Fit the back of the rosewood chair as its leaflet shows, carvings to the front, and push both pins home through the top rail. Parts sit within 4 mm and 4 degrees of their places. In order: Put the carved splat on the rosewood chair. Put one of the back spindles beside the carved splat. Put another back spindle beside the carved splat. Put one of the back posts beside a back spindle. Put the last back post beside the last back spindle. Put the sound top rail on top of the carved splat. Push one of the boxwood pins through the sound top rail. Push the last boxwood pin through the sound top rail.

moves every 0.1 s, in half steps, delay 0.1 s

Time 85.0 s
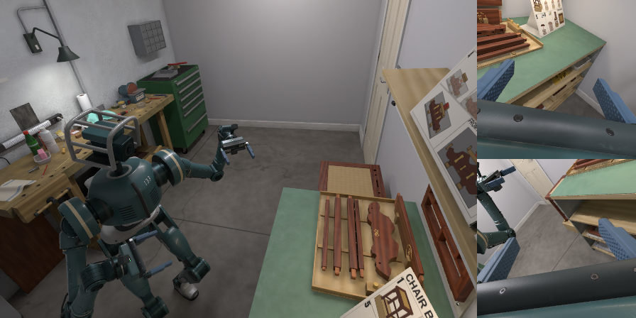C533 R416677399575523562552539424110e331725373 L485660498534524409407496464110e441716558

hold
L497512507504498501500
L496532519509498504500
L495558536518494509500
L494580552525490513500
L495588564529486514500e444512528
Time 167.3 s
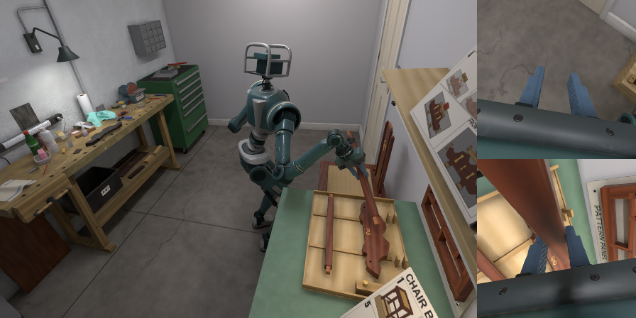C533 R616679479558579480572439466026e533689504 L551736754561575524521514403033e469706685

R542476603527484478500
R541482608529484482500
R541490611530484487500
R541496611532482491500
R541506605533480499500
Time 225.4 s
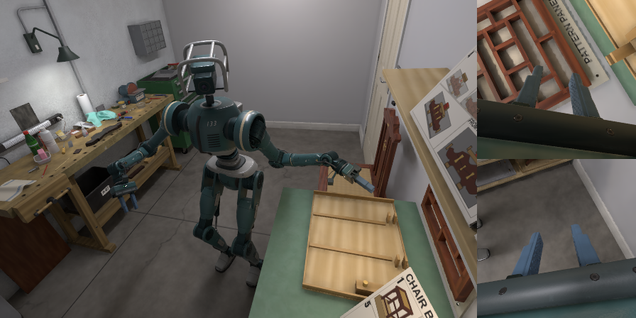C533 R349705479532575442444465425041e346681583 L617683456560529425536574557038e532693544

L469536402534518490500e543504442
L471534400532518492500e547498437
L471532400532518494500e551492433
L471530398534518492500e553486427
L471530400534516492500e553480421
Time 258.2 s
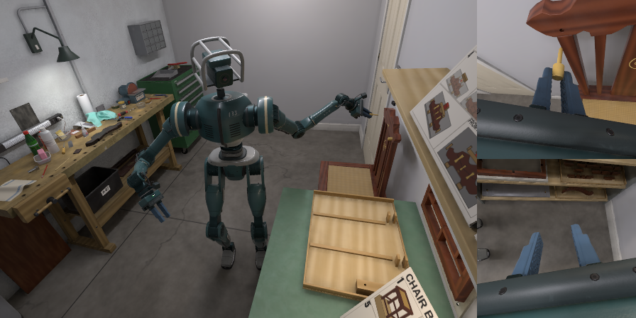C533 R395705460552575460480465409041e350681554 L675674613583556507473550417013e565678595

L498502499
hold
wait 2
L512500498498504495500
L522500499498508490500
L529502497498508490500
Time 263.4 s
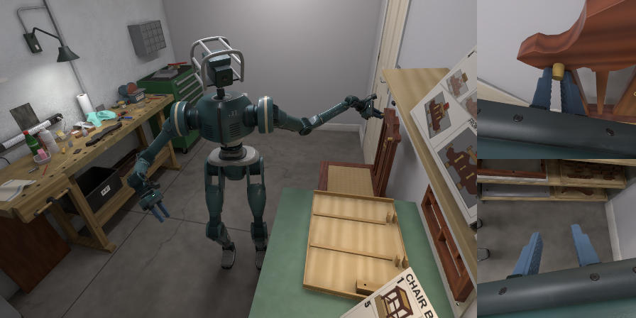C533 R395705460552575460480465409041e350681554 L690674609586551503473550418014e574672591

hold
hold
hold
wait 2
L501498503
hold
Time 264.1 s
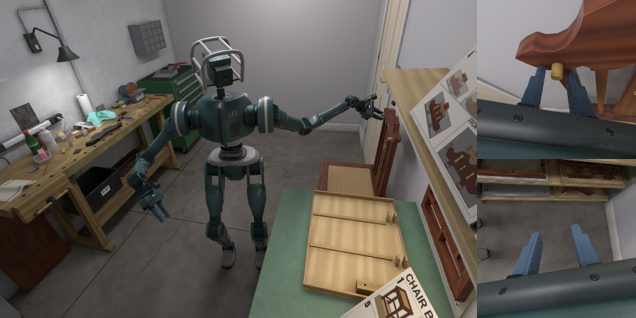C533 R395705460552575460480465409041e350681554 L690675609586551503473550418030e574672591

hold
hold
L480502507
L455502513
L427502517e445542516
L408502517498502499500e430550516
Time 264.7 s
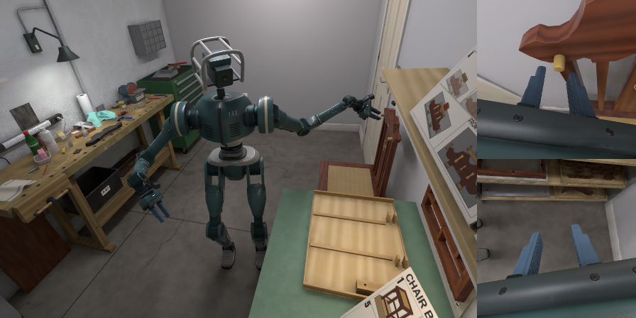C533 R395705460552575460480465409041e350681554 L685675611586551503473551418030e570674593

L400504515e421548516
L402504514500500500530e425540513
L424504511e440528509
L449504508e461516505
L474502504
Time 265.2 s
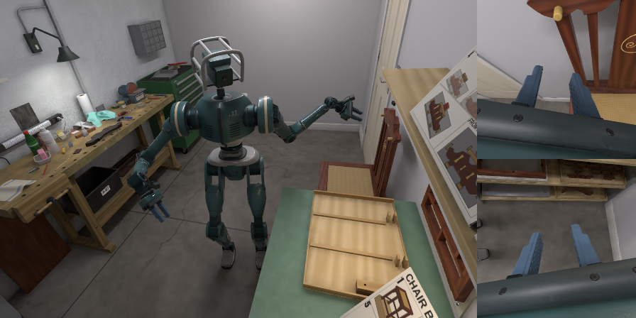C533 R395705460552575460480465409041e350681554 L661675614586551503473551418043e551685596

hold
L500500500
hold
hold
hold
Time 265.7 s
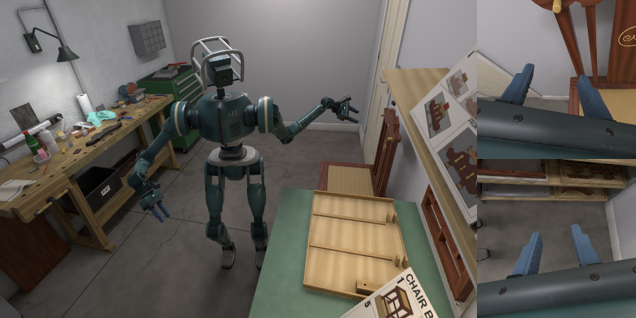C533 R395705460552575460480465409041e350681554 L658675615586551503473551418060e549687596

hold
hold
hold
hold
hold
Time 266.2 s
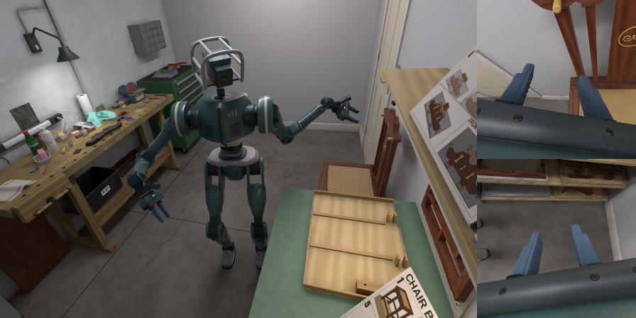C533 R395705460552575460480465409041e350681554 L658675615586551503473551418060e549686596

done
